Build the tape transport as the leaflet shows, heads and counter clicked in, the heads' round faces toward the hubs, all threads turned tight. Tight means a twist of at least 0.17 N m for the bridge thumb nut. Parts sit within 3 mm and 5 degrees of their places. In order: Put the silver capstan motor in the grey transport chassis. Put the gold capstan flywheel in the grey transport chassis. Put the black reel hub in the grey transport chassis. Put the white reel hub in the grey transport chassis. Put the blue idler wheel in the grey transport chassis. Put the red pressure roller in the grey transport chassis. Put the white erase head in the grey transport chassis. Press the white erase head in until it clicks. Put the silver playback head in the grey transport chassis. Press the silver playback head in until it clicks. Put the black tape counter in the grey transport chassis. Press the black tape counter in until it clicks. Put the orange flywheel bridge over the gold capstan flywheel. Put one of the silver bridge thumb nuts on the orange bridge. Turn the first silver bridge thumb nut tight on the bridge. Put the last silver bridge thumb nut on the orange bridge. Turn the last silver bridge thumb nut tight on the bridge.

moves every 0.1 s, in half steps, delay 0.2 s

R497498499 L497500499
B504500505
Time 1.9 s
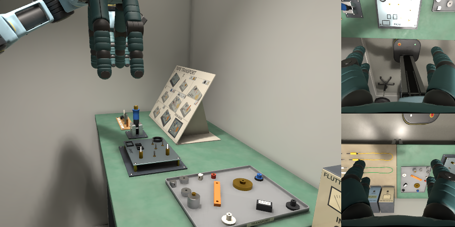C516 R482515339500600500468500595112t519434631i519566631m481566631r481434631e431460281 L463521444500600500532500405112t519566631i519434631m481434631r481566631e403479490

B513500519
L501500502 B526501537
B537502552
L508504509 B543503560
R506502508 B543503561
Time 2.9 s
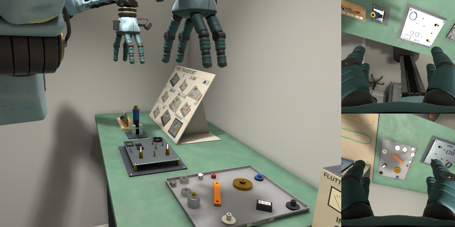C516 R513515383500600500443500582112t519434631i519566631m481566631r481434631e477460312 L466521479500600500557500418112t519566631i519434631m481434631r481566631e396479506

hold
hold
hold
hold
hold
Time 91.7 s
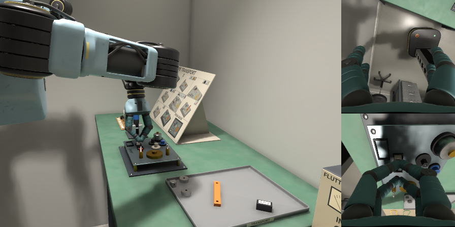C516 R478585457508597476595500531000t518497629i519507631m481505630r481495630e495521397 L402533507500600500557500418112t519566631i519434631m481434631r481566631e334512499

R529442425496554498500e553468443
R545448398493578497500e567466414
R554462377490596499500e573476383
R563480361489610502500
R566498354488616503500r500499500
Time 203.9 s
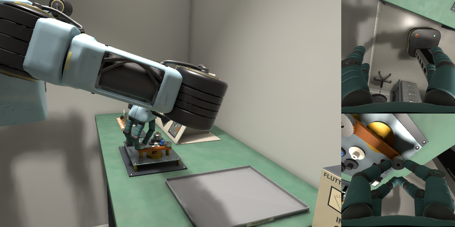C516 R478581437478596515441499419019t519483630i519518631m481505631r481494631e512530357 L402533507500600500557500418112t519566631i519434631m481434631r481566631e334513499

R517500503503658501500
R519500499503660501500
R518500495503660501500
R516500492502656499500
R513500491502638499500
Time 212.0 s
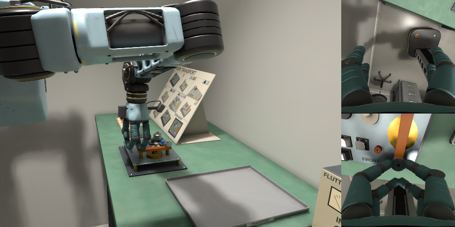C516 R477582433495600497538499407018t519483631i519518631m481507627r481495627e512503370 L402533507500600500557500418112t519566631i519434631m481434631r481566631e335513499

R506498520500654500500
R511498519500654500500
R516500516500654500500
R518500512500652500500
R520500508500652500500
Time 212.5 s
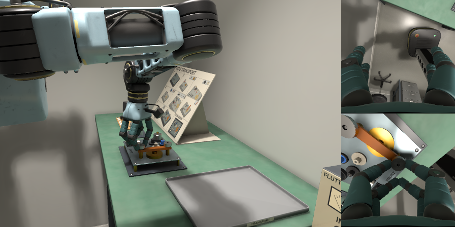C516 R478582438495600503436499423018t519483630i519518631m481507627r481495627e512503371 L402533507500600500557500418112t519566631i519434631m481434631r481566631e334513499

R521500503500654500500e501494497
R522500497500654500500e501490494
R522500493500650500500e501492494
R518498491500632500500e501494494
R513498491500606500500e501498497
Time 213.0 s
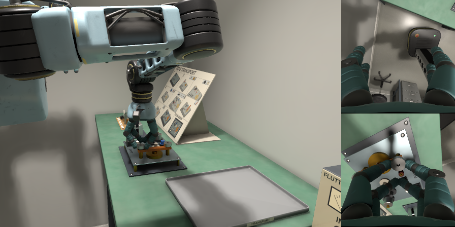C516 R482583439500600505402499519018t519483631i519518631m481507627r481495627e512502371 L402533507500600500557500418112t519566631i519434631m481434631r481566631e334513499

R507500493500568500500e501496497
Re500498500
R501500497500514500500
hold
hold
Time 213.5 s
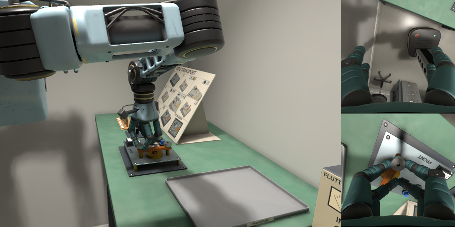C516 R485583438502600505428499570018t519483631i519518631m481507627r481495627e512501370 L402533507500600500557500418112t519566631i519434631m481434631r481566631e334513499

R497498499500498500500t500514495m500491495
R497498499502486499500t500507498i500489496m500495498r500505498
R494498502502470499500t500499500i500501500m500501500r500499500
R491500504500438500500t500498500i500503500m500502500r500498500
R487500506500408500500t500496500i500504500m500504500r500496500
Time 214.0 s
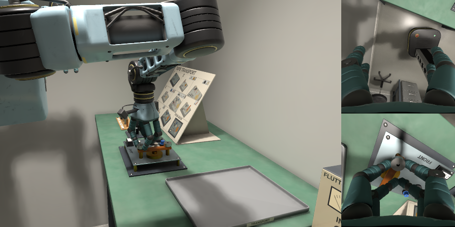C516 R484583438502600505426499568019t519482631i519518631m481507627r481495627e512501370 L402533507500600500557500418112t519566631i519434631m481434631r481566631e334513499

R482500505500380500500t500495500i500506500m500510502r500489502
R479498502500364500500t500495500i500503500m500511503r500487503
R477498498500356500500t500498500m500511503r500488503
R478498496500352500500t499501500r500492502e497500509
R478498496503350501500t499502500m500505501r500495501
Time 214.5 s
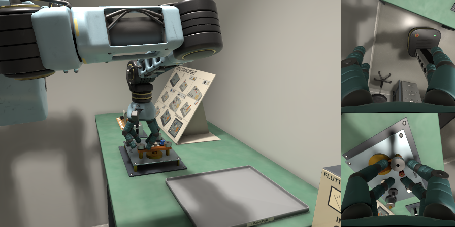C516 R481583439499600504400499503032t520475631i519524631m481517630r481484629e512502371 L402533507500600500557500418112t519566631i519434631m481434631r481566631e334513499

R477498498503350501500t497502500r500497501
R477498501503348501500
R474498501501346502500t494498500
R484500484500348500500r500499500
R495498472501350502500t499499500
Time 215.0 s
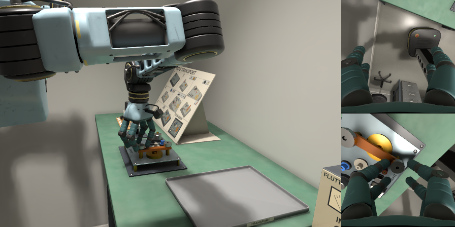C516 R478583437496600502446499416029t520478631i519524631m481523631r481477631e512503371 L402533507500600500557500418112t519566631i519434631m481434631r481566631e335513499

R503498469501350502500t500499500e501496494
R508498473500350500500
R510500479500350500500
R512500482497350499500
R515498483497350499500
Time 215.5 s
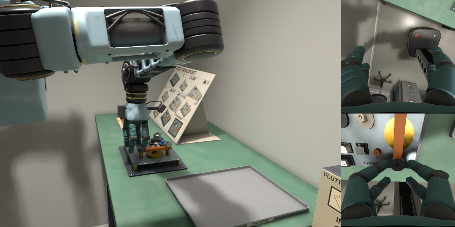C516 R477582433497600497546499411031t518476631i519524631m481523631r481477631e512503370 L402533507500600500557500418112t519566631i519434631m481434631r481566631e334513499

R520498487500350500500
R522498490500352500500
R524498496500352500500e502492492
R522500500500352500500e499492498
R521498505500350500500
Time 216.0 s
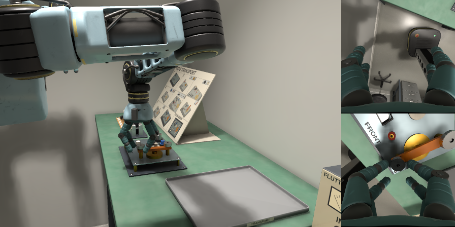C516 R481582430502600495600498495031t518476631i519524631m481523631r481477631e513503368 L402533507500600500557500418112t519566631i519434631m481434631r481566631e334513499

R518498509500350500500
R516498513500350500500
R512500518500350500500
R508500519499354498500
R504500517499370498500e497496509
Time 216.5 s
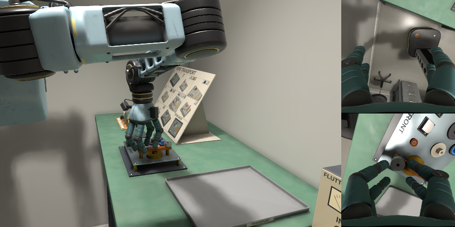C516 R485582432505600499554498584031t518476631i519524631m481523631r481477631e513502367 L402533507500600500557500418112t519566631i519434631m481434631r481566631e334513499

R500498514500392500500
R498498508500428500500
hold
hold
hold
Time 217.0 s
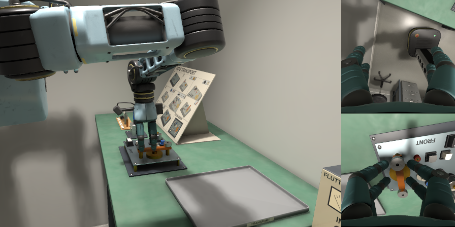C516 R486582436505600502480499598031t518476631i519524631m481523631r481477631e512502369 L402533507500600500557500418112t519566631i519434631m481434631r481566631e334513499

R501500497
hold
Rt500510500i500495500m500495500r500505500
hold
Rt500504500i500495500r500505500
Rt500498500i500495500m500495500r500505500
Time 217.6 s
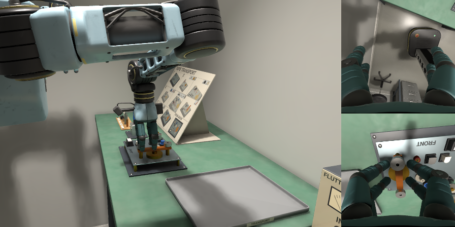C516 R486582436505600502477499597025t518480631i519522631m481521631r481479631e513502369 L402533507500600500557500418112t519566631i519434631m481434631r481566631e334513499

Ri500499500m500496500r500505500
Rt500505499i500495499m500496499r500504499
Rt500513496i500488495m500489495r500511495
Rt500518493i500480491m500482491r500518491
R499498496500508500500i500478490m500483492r500518491
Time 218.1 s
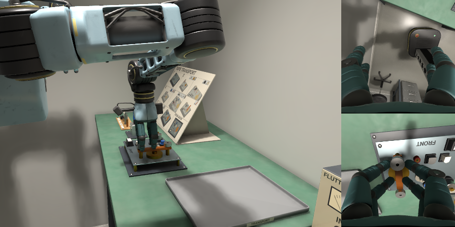C516 R486582436505600502477499597021t518481631i519518631m481515630r481485631e512502369 L402533507500600500557500418112t519566631i519434631m481434631r481566631e334513499

R499498496500524500500t501517493i500477490r500512494
R501498490500552500500t501516494
R500498486502582499500
R497498481502610499500t500516494
R493498478500630500500
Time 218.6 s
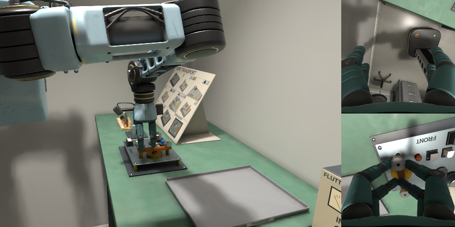C516 R486582435505600501493499600019t519483631i519518631m481506626r481494627e513502369 L402533507500600500557500418112t519566631i519434631m481434631r481566631e334513499

R489498481500640500500e500498500
R485498481500646500500e500498500
R482498483502648499500e500498500
R479498487500648500500e499502503
R478498493500648500500e499502506
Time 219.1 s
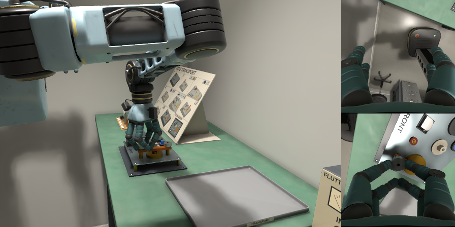C516 R484582431505600497575499566019t519483631i519518631m481506626r481494627e513502368 L402533507500600500557500418112t519566631i519434631m481434631r481566631e334513499

R478500496500648500500e499502506
R477500501502650499500
R479500505502650499500
R481498511503648501500
R485498513501648502500
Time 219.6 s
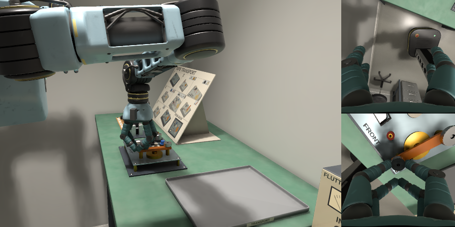C516 R480582430500600495595498469019t518483631i519518631m481506626r481494627e513502369 L402533507500600500557500418112t519566631i519434631m481434631r481566631e334513499

R487498516501648502500
R491500518500650500500e496498512
R496500519500650500500
R501498519500648500500
R505498518500648500500
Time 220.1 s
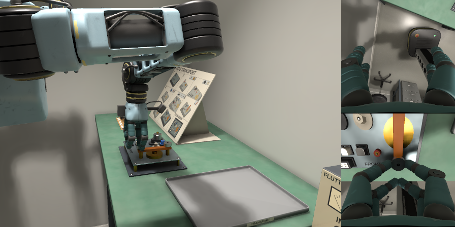C516 R477582434495600498522499402019t518483631i519518631m481506626r481494627e512503370 L402533507500600500557500418112t519566631i519434631m481434631r481566631e335513499

R509500518500648500500
R513500515500648500500
R516498513502650499500e498494504
R518498509502650499500e498488501
R521498505502648499500
